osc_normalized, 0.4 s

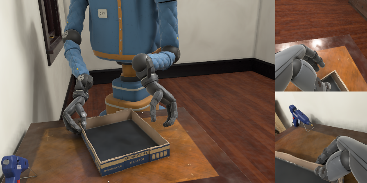R 537 150 640, 21 70 -69, 91 -39 -12, 0, tips 17 36 123, 24 52 124, 6 52 124, -13 51 121. L 432 443 707, 66 20 -72, 63 -68 38, 39, tips 17 -19 124, 26 -74 125, 6 -74 124, -15 -75 121. Camera 1104 830 1086, -77 -55 -33, -57 82 -4

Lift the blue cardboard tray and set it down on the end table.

[0.000, 0.000, 0.000, 0.000, 0.000, 0.000, 1.00, 0.000, 0.000, 0.000, 0.000, 0.000, 0.000, 0.000, 0.000, 0.000, 0.000, 0.000, 0.000, 0.027, 0.007, -0.045, -0.005, 0.001, -0.017, 0.39, 0.000, -0.039, 0.000, 0.000, 0.032, 0.000, 0.000, 0.026, 0.000, 0.002, 0.030, 0.000]
